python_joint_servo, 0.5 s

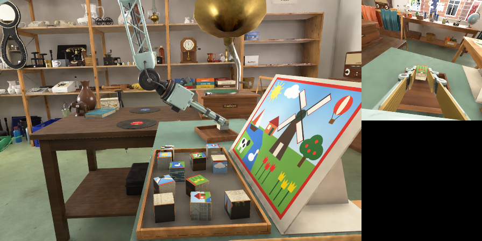R joints -26 56 112 18 -46 -4, 942 359 71, 83 16 -54, 19 -98 0, 39. Torso joints 152. Camera 760 -625 307, 2 97 -24, 100 -3 -3
arm.servo_j([-0.451, 0.979, 1.961, 0.309, -0.807, -0.076])
arm.gripper.move(0.039)
torso.move(0.152)

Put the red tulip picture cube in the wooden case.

arm.servo_j([-0.451, 1.004, 1.950, 0.304, -0.821, -0.070])
arm.gripper.move(0.029)
